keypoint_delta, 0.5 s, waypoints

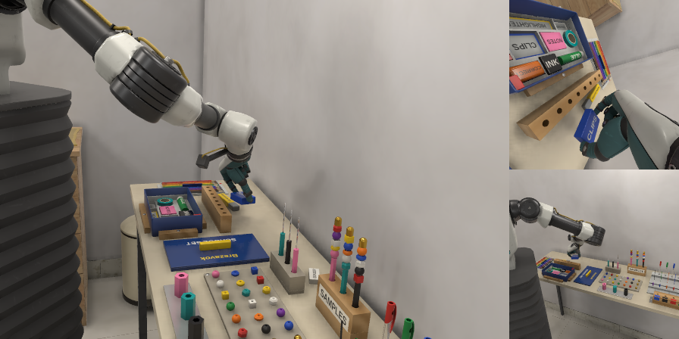R -10 421 1154, 40 90 16, -51 7 86, 34, tips 15 13 125, 15 81 125, 7 43 67, -10 40 60, -21 40 54. Base. Camera 494, 2 29 96, 100 -5 0

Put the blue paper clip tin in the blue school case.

R360489480512489501531493477t500513499i500489499m500501496r500502496l500501498
